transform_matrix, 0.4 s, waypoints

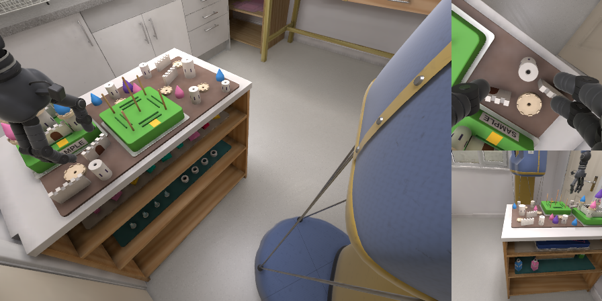R 735 177 960, -1 -1 -100, -29 96 0, 72, tips 0 -54 177, 15 40 178, -15 40 178. Camera 250 279 1305, 32 -52 -79, -89 -45 -6
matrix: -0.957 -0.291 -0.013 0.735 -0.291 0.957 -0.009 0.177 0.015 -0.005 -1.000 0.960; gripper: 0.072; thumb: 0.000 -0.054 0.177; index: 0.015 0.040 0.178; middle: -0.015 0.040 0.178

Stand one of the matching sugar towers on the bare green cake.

matrix: -0.928 -0.373 -0.004 0.736 -0.373 0.928 -0.003 0.176 0.004 -0.001 -1.000 0.907; gripper: 0.045; thumb: 0.000 -0.035 0.177; index: 0.015 0.031 0.178; middle: -0.015 0.031 0.178
